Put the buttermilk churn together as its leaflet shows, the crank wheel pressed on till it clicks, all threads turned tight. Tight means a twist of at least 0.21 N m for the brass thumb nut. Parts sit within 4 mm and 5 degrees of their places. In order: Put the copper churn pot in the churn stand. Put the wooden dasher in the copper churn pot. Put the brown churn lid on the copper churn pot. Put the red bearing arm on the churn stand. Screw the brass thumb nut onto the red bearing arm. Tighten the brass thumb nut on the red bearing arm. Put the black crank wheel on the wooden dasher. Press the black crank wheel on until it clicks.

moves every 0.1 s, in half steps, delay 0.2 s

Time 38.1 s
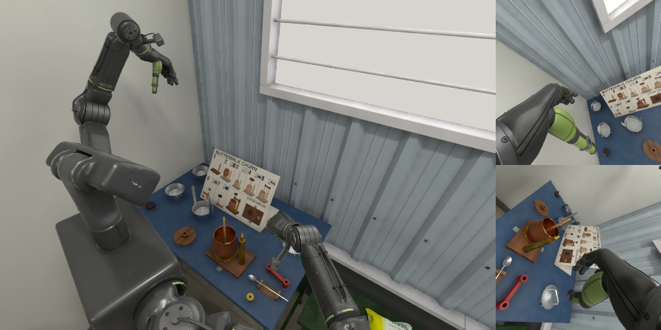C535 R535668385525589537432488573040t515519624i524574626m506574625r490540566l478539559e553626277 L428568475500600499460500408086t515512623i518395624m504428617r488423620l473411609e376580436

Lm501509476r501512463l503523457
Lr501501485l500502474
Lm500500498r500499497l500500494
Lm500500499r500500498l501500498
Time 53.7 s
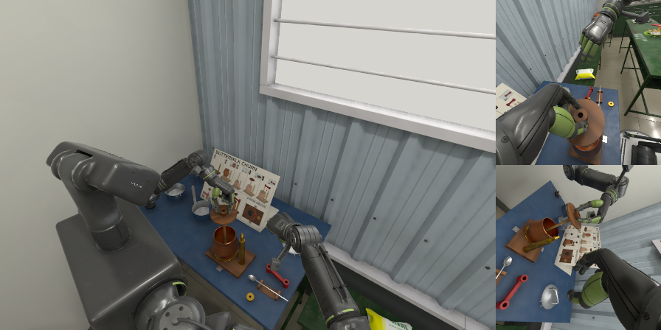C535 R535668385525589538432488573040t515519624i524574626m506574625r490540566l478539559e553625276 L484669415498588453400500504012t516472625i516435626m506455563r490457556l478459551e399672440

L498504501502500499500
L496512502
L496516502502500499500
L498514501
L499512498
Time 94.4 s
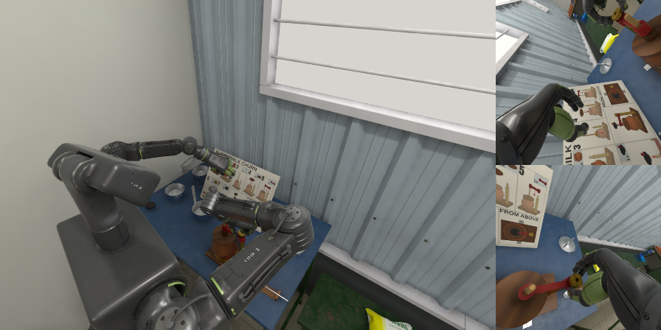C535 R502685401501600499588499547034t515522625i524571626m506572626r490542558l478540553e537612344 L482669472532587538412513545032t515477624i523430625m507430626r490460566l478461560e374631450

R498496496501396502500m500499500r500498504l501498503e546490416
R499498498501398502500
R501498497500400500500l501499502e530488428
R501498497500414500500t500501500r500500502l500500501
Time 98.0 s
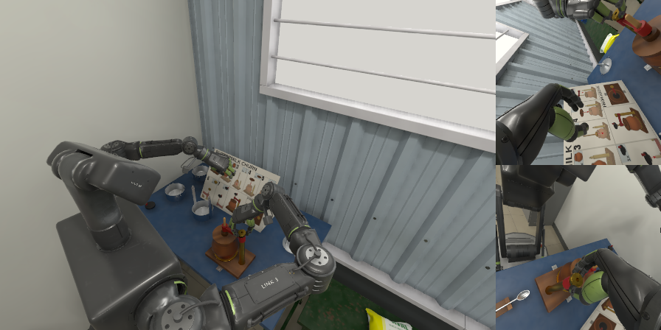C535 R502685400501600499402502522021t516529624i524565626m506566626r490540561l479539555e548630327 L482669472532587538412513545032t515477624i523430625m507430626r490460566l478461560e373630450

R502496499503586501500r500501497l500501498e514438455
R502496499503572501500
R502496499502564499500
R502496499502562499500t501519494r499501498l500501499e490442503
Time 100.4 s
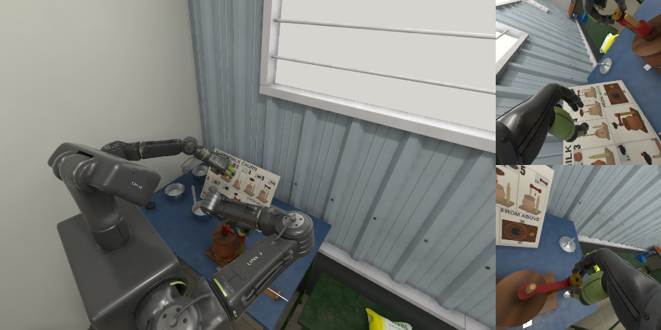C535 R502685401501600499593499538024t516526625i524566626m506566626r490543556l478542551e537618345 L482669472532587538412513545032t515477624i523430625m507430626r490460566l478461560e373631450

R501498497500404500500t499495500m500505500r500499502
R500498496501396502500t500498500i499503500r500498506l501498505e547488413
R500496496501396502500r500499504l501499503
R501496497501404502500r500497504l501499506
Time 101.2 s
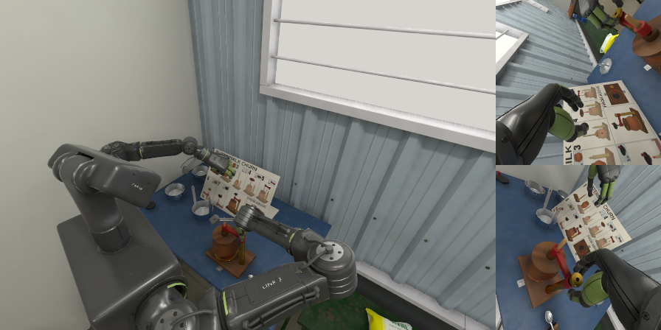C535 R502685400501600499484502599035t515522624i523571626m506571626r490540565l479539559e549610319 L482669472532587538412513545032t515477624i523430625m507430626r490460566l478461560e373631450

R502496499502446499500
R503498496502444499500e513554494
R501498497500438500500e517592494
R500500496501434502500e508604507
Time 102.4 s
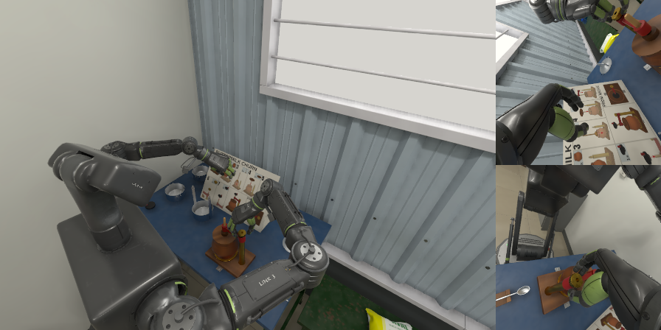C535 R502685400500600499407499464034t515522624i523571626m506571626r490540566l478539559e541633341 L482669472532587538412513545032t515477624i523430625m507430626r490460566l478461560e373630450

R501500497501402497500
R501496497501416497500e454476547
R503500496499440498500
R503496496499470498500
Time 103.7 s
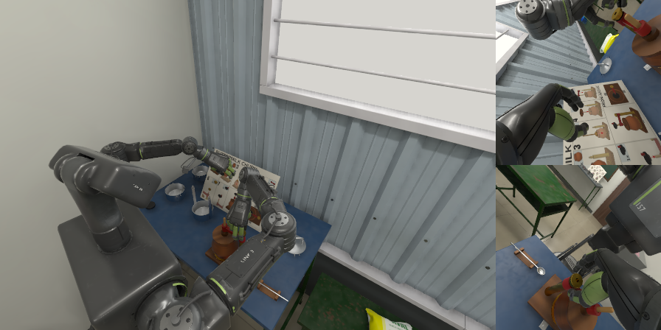C535 R502685401501600499465499406034t515522624i523571626m506571626r490540566l478539559e527628356 L482669472532587538412513545032t515477624i523430625m507430626r490460566l478461560e373631450

R498496496503500501500t500505500i500495500m500494500
hold
R501496497502504499500t500505500i500494500m500494500
R501498497500510500500t500505500i500494500m500494500
R501498497500524500500t500501500i500499500m500498499e505488496 Le503500501
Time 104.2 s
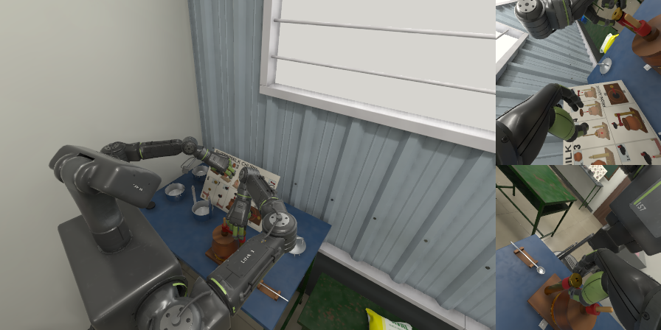C535 R502685401501600500464500407026t515526625i523567626m506566626r490540566l478539559e528627355 L482669472532587538412513545032t515477624i523430625m507430626r490460566l478461560e373631450

R501498497500538500500t501508498i500496499m500495498r500500499l501500499
R501498497502556499500t502516495i499493497m500492496r500500497l501500497e524496477
R501498497501574502500t503520494i498490497m500489495
R501496497501590502500r500500497l501500497
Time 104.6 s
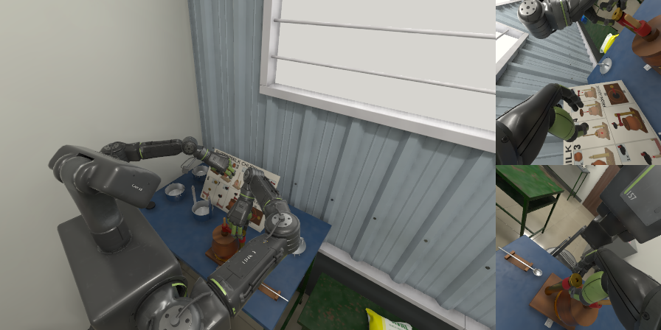C535 R502685401501600500439501421023t515527624i524565626m506565626r490540565l479539558e531626352 L482669472532587538412513545032t515477624i523430625m507430626r490460566l478461560e374631450

R500496496501600502500t503519494i498489497m499488495r500500497l501501497
R500496496502604499500e557500421
R501496497502606499500m499489496r500500497l500500498
R501496497503606501500l500500498e542476417
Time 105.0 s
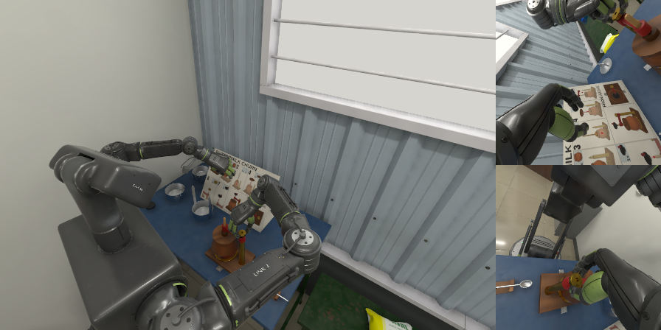C535 R502685401501600500402501481021t515528624i524565625m506565625r490540561l479540555e543627337 L482669472532587538412513545032t515477624i523430625m507430626r490460566l478461560e373631450

R501494497503602501500r500501497l500500498
R501494497501592502500
R501494497503584501500e508442461
R499494498502574499500r499501499l500501499
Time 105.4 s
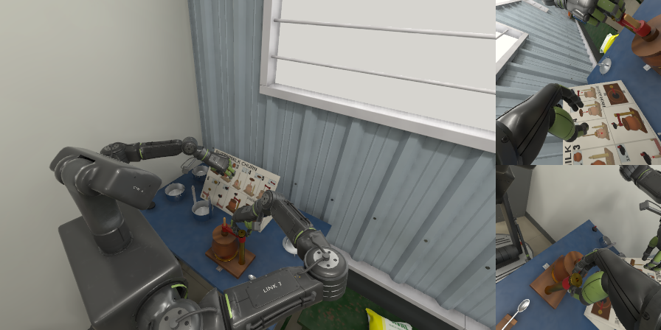C535 R502685400501600499415501553021t515528624i524565625m505565626r491541558l479540552e550621321 L482669472532587538412513545032t515477624i523430625m507430626r490460566l478461560e373632450

R499494498503562501500t502517495i499490497m500490496r499501499
R499494498503552501500t501516495
R499494498500548500500t501513497i499492498m500492497r500501499l500501499
R498496496498550501500e487474511
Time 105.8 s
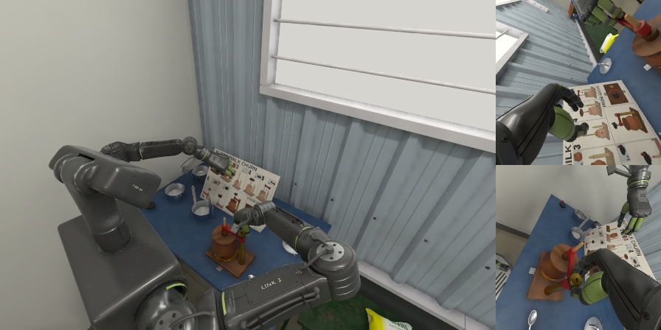C535 R502685400501600500450500586021t515528624i524565625m506564626r490542557l479541551e548606319 L482669472532587538412513545032t515477624i523430625m507430626r490460566l478461560e373631450

R498496496500554500500r500501499
R498496496501560502500t503515496
R498496496501562502500t503517495i498492497m500491496
R498496496500574500500t503518495i498491497m500490496
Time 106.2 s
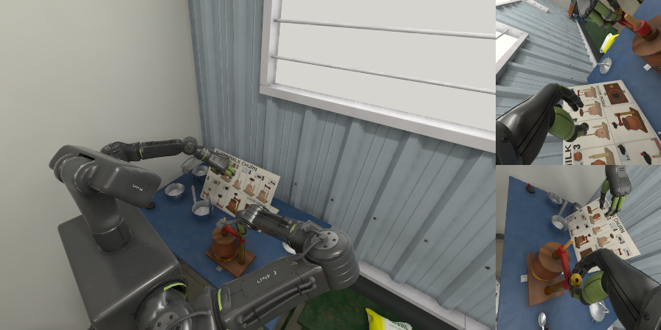C535 R502685400501600500487500599022t514527624i524564626m506565626r490543556l478541551e547604320 L482669472532587538412513545032t515477624i523430625m507430626r490460566l478461560e373631450

R498496496500592500500t504520494i498490497m500489496
R499496498500602500500e466508576
R499496498500606500500
R499496498500606500500e447508588
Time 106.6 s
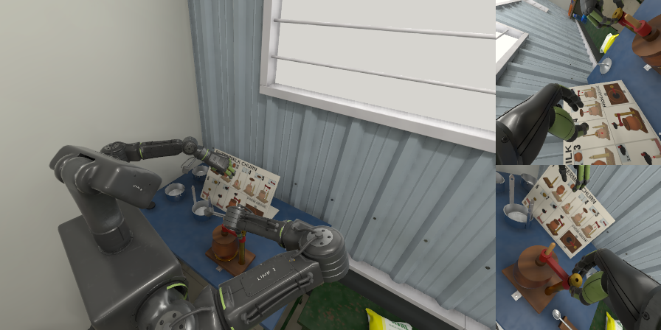C535 R502685401500600500549500587021t515528624i524564625m506564626r490543556l478541551e544608331 L482669472532587538412513545032t515477624i523430625m507430626r490460566l478461560e373632450

R499496498500606500500
R498496496497596499500
R498496496497582499500e460516550
R498496496498554501500
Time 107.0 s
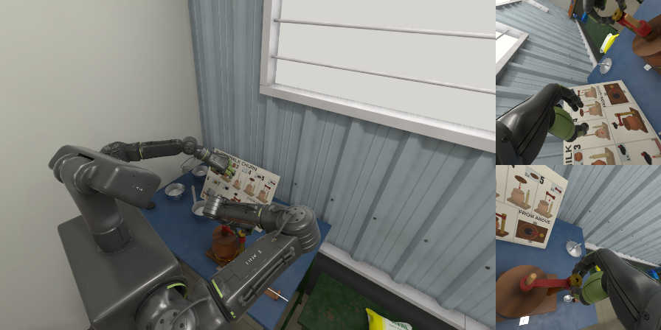C535 R502685401501600501596499529021t515528624i524564625m506564626r490543556l478541551e534612347 L482669472532587538412513545032t515477624i523430625m507430626r490460566l478461560e373631450

R498496496500524500500
hold
hold
hold
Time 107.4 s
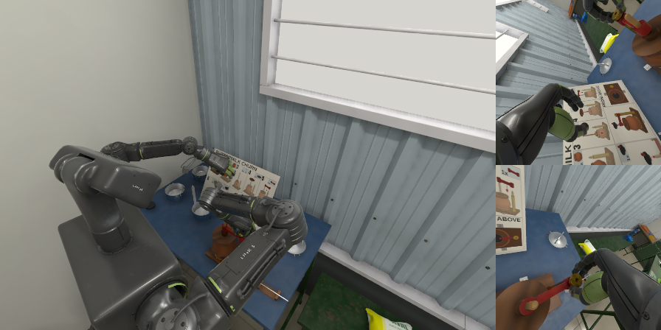C535 R502685401501600501600499505021t515528624i524564625m506564626r490543556l478541551e530613351 L482669472532587538412513545032t515477624i523430625m507430626r490460566l478461560e374632450

hold
R498496496498494501500t502514496i499493498m500492497
R498496496500484500500t501504499i500498499m500498499
R498496496500466500500t500499500i500501500m500501500
R499496498500444500500t499497500i500503500m500503500
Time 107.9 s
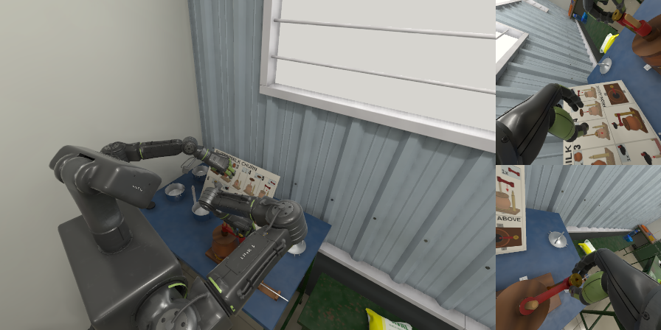C535 R502685401501600500600499508022t515528624i524565626m506565626r490543556l478541551e531613350 L482669472532587538412513545032t515477624i523430625m507430626r490460566l478461560e373632450

R499496498500422500500t499495500i500505500m500506500e538478450
R501498497500404500500t500494500i499506500m500506499r500497503l500499501
R503498496500396500500t500497500i499503500m501504499r500498506l500498505e552488419
R502498495500396500500r500499505l500499504
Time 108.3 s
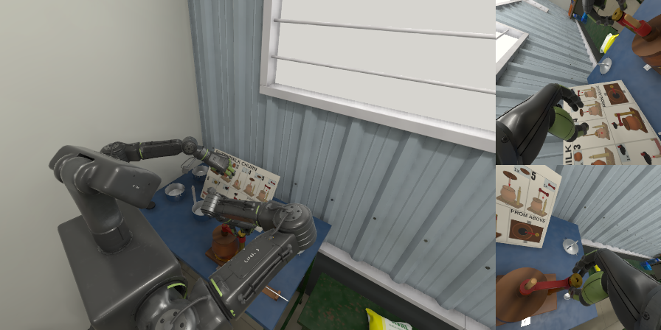C535 R501684401501600500584499554031t515524624i524570626m506570626r490543556l478541551e538609340 L482669472532587538412513545032t515477624i523430625m507430626r490460566l478461560e373631450

R500498496500396500500m500499500r500500503l501499506e540494418
R501498497501398502500m500499500r500500502
R501498497501416502500r500500502l501499504e516482450
R501498497503436501500r500500502l500500502e497464479
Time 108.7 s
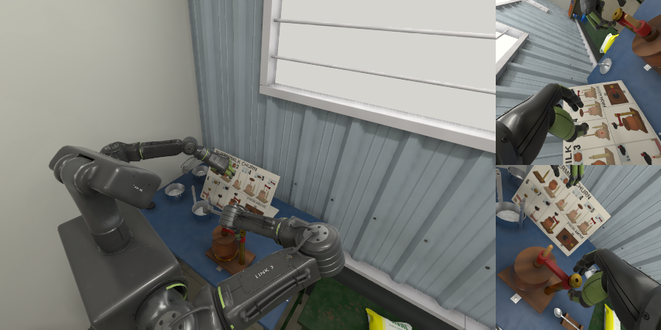C535 R502685400501600499521501598035t515522624i523572626m506572625r490541562l478539557e547607323 L482669472532587538412513545032t515477624i523430625m507430626r490460566l478461560e373632450

R499498498501444502500r500500502
R500498500500446500500r500500502
R503496501502450499500r500500502e503504496
R502498499502454499500e521548488
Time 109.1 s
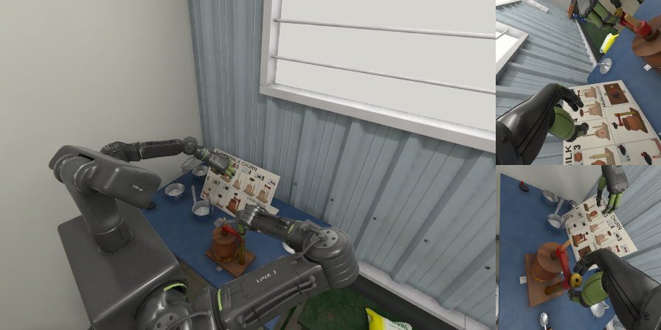C535 R502685400501600499472501596035t515522624i523572626m506572625r490540564l478539559e545600321 L482669472532587538412513545032t515477624i523430625m507430626r490460566l478461560e373631450

R502500495500454500500
R502498495500452500500
R500498496500442500500
R498500496500426500500
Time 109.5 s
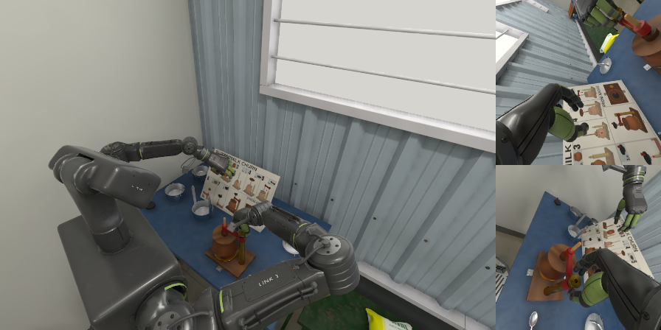C535 R502685401501600500440501580035t515522624i523572626m506572625r490540566l478539559e550611319 L482669472532587538412513545032t515477624i523430625m507430626r490460566l478461560e373631450

R499500498500414500500e491558542
R499498498500404500500
R498498496502398499500
R498498496502396499500e457520585
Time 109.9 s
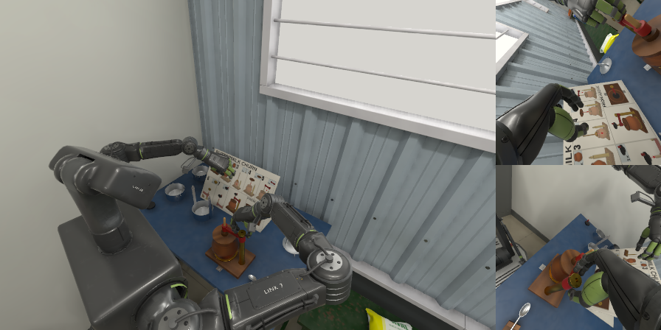C535 R502685401500600500406501535035t515522624i523572626m506572625r490540566l478539559e548624327 L482669472532587538412513545032t515477624i523430625m507430626r490460566l478461560e373632450

R498500496499394498500
R501500497499394498500e440502587
R500500496501398497500
R500498496501412497500
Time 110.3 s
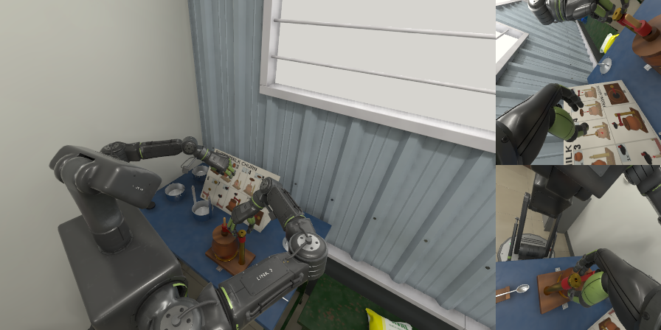C535 R502685401500600500409500459035t515522624i523572626m506572625r490540566l478539559e538628345 L482669472532587538412513545032t515477624i523430625m507430626r490460566l478461560e373631450

R500498496499434498500e457494541
R503498496499466498500
R503498496501490497500
hold
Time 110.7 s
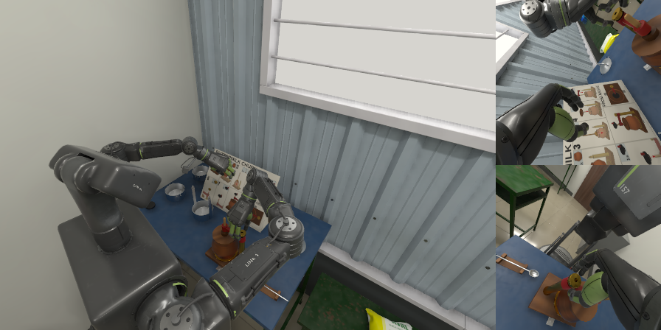C535 R501684401499600500446499416035t515522624i523572626m506572625r490540566l478539559e530627353 L482669472532587538412513545032t515477624i523430625m507430626r490460566l478461560e373631450

hold
hold
R499500498t500502500i500497500m500498500
R499500498499500498500t500505500i500494500m500495500
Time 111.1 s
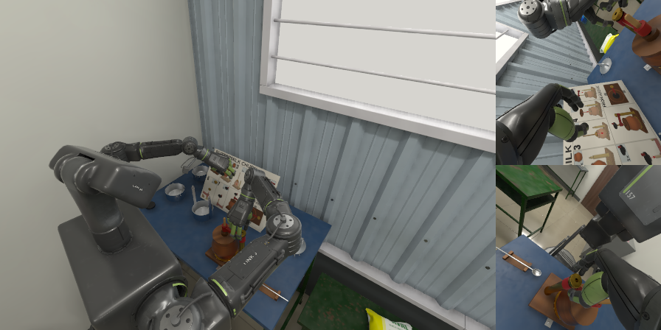C535 R502684401500600500447500415035t515522624i523572626m506572625r490540566l478539559e530627353 L482669472532587538412513545032t515477624i523430625m507430626r490460566l478461560e373631450

R499500498499504498500i500494500m500495500
R501500497500510500500t500505500i500494500m500495500
R500498496500524500500t500504500i500499499m500495500
R500498496502538499500t500501500i500497499m500499500
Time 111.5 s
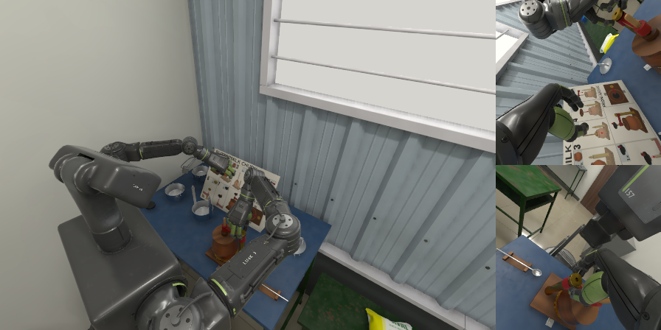C535 R502685401501600499445500417025t515526624i524567626m506567625r490540566l478539559e530627353 L482669472532587538412513545032t515477624i523430625m507430626r490460566l478461560e373631450

R501498497502556499500t502508498i499494498m500497498r500500499l500500499e532500469
R501498497501574502500t503516496i499491498m500494497r500500497l501500497
R501498497501590502500m500493497e550500438
R503498496502600499500t503516495i499490497m499492497r500500497l501501497
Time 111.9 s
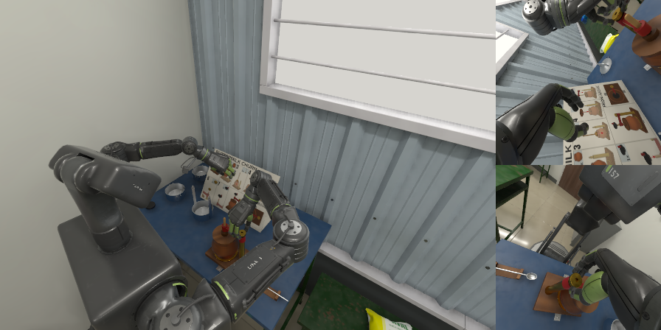C535 R502685401501600500416501446023t514527624i524566625m506566625r490540565l479539558e537628346 L482669472532587538412513545032t515477624i523430625m507430626r490460566l478461560e373631450

R502496495502604499500t503518494i498489497m499492497r500500497l501500498e551488417 Le503502501
R500496496503606501500t503518494m499491497l500500498
R500496496503604501500r500500497l500500498e534466424
R498496496503598501500t504518495m500492497l500500498
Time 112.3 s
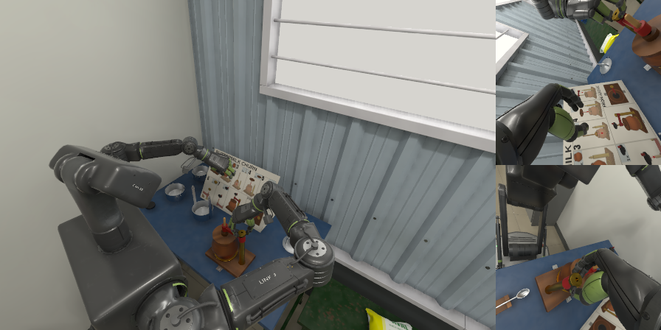C535 R502685401502600499402502519022t514528624i524566625m506565625r490540561l479539555e548625329 L482669472532587538412513545032t515477624i523430625m507430626r490460566l478461560e373632450

R498496496503584501500e506432462
R498496496503568501500r500501498l500501498
R497496499500558500500e480416501
R497496499500554500500
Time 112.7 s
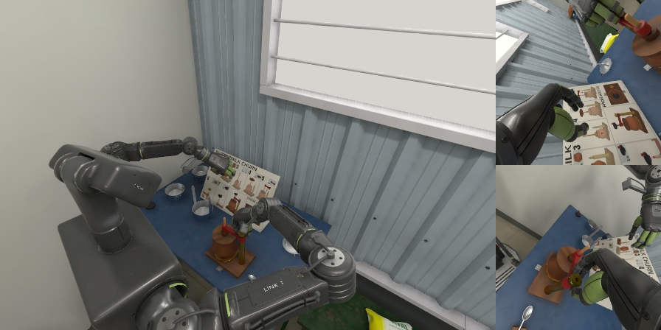C535 R502685401502600500433501574022t514528624i524565626m506564625r490540559l479540553e550612319 L482669472532587538412513545032t515477624i523430625m507430626r490460566l478461560e373632450

R496496497501550502500t505519494r499501498l500501499e467424518
R496496495501544502500e482462509
R496496495500542500500e503508501
R496496497500542500500r500502499e519540493
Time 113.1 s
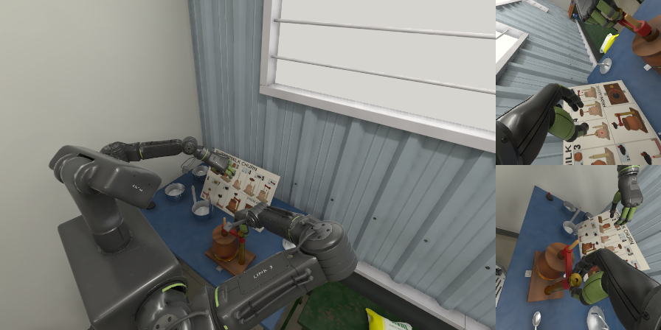C535 R502685400501600499464501593022t514528624i524565625m506564625r490542556l478541551e544597322 L482669472532587538412513545032t515477624i523430625m507430626r490460566l478461560e373632450

R496498497500552500500e523564498
R496498497502572499500e514566515
R496496497502590499500
R496496497500600500500
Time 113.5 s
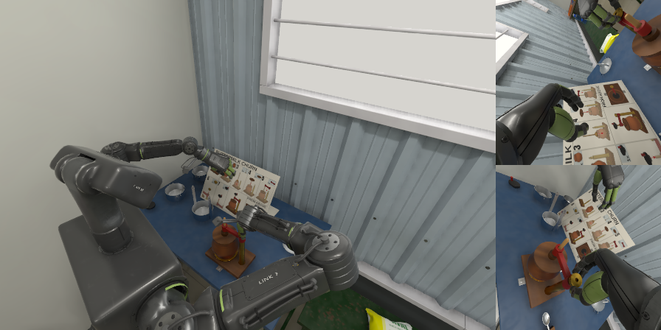C535 R502685400501600500504500600022t514528624i524565626m506564625r490543556l478541551e548608322 L482669472532587538412513545032t515477624i523430625m507430626r490460566l478461560e373632450

R496496500500604500500e461512585
R496498500499606498500
R497498499499606498500e445514589
R497496499499606498500e441508580
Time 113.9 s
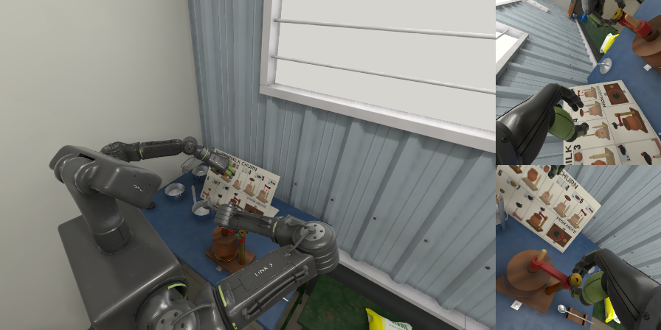C535 R502685400500600500572500569022t514528624i524565626m506565625r490543556l478541551e541612337 L482669472532587538412513545032t515477624i523430625m507430626r490460566l478461560e373631450

R497496499499602498500
R497496499499590498500e455520553
R497496499500570500500e465508537
R497496499500538500500
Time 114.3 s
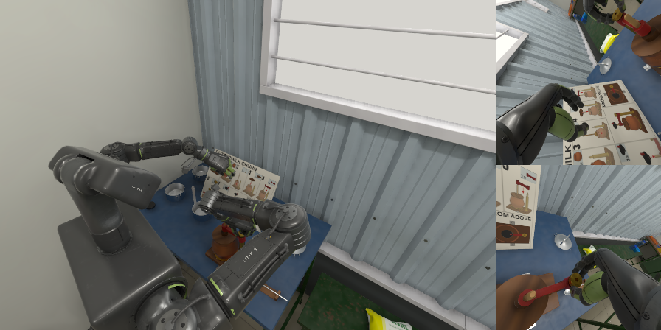C535 R502685400501600500600499503022t514528624i524565626m506565625r490543556l478541551e531615351 L482669472532587538412513545032t515477624i523430625m507430626r490460566l478461560e373632450

hold
hold
R499496498498502501500
hold
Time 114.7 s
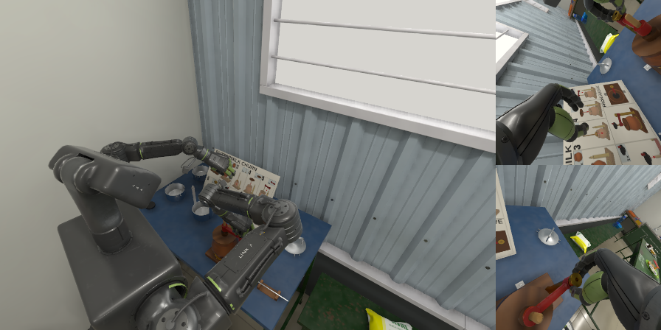C535 R502685400502600500599499487022t514528624i524565626m506565625r490543556l478541551e528615354 L482669472532587538412513545032t515477624i523430625m507430626r490460566l478461560e374632450

hold
R499496498500494500500t505513497i499492498m500494498
R499496498500484500500t501504499i500498499m500498499
R500496500500466500500t500499500i500501500m500501500e506486490
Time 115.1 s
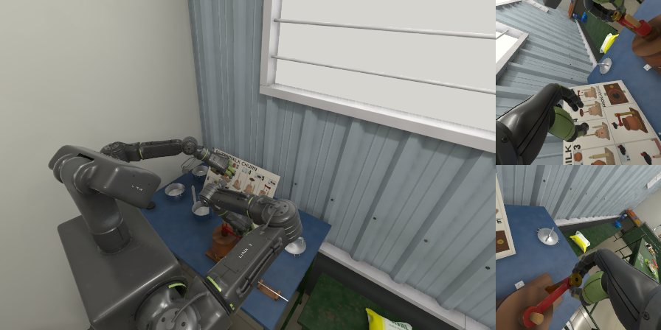C535 R502685400501600500599499487022t514528624i524566626m505565625r490543556l478541551e528615353 L482669472532587538412513545032t515477624i523430625m507430626r490460566l478461560e374632450

R500496500500446500500t499497500i500503500m500503500
R499496498498424501500t500495500i500506500m500505500
R501498497498406501500t501495500m501505500r500499502l500499504e541480447
R502498495500400500500t501497500i500503500m501504500r500498506l500499503
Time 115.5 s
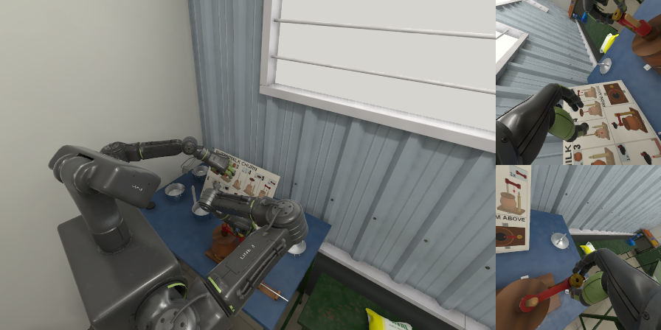C535 R502685401501600500597499526029t514525624i524569626m505568625r490543556l478541551e533611348 L482669472532587538412513545032t515477624i523430625m507430626r490460566l478461560e373632450

R502496495500400500500m501501500r500498504l501498506e548484425
R501498497500398500500i500499500r500498506l501499504
R501498497500400500500r500499505l500500503e541494420
R501498497500404500500l500500502
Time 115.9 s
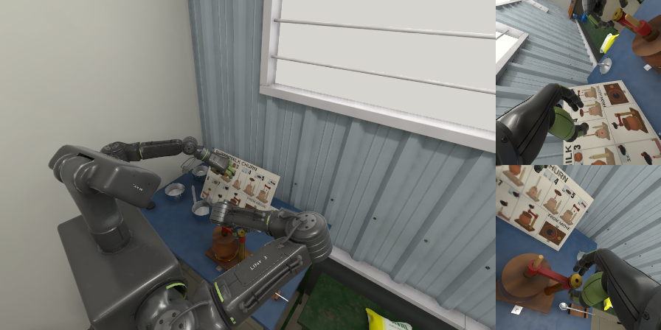C535 R502685401501600499552500586035t515522624i524572626m507572625r490541561l479539557e543608332 L482669472532587538412513545032t515477624i523430625m507430626r490460566l478461560e374631450

R499498498500408500500r500500502e517482447
R502498499501422502500r500500501e497464475
R503496501501442502500r500500501l501500501
R500496500501452502500
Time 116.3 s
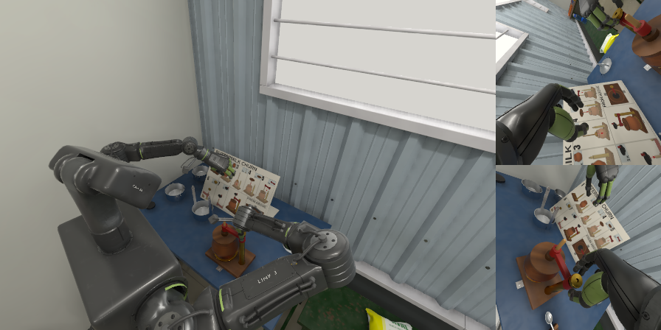C535 R502685400502600499487501599034t515522624i524571626m507571625r490540565l478539559e547603321 L482669472532587538412513545032t515477624i523430625m507430626r490460566l478461560e373632450

R500496500500454500500
R503496501502452499500e518540491
R502498499502448499500e534590483
R502500495500446500500e530606488
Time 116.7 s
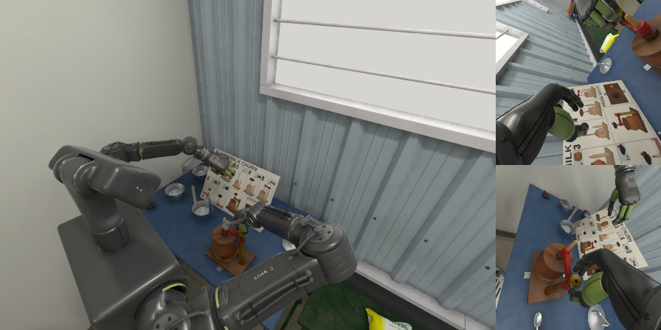C535 R502685401502600500453501588035t515522624i524571626m507571625r490540566l479539560e547603321 L482669472532587538412513545032t515477624i523430625m507430626r490460566l478461560e373631450

R502500495500444500500e517600498
R501500497500428500500e503604521
R499500498499410498500
R496500497499402498500
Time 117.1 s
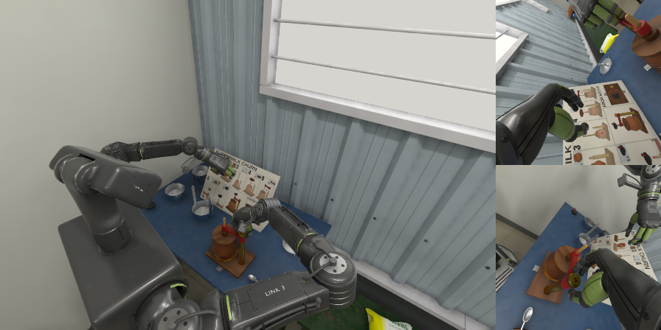C535 R502685401501600500419501558035t515522624i524571626m507571625r490540566l479539560e551625320 L482669472532587538412513545032t515477624i523430625m507430626r490460566l478461560e373631450

R497498499500398500500
R498498496500396500500e454512584
R498498496500398500500
R500498496499410498500e449486574
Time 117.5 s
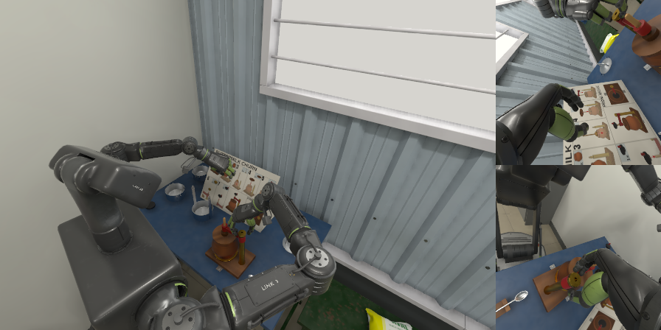C535 R502685401500600500401500487035t515522624i524571626m507571625r490540566l479539560e544632336 L482669472532587538412513545032t515477624i523430625m507430626r490460566l478461560e373631450

R500500496499428498500
R501498497501456497500
R500500496501482497500
hold
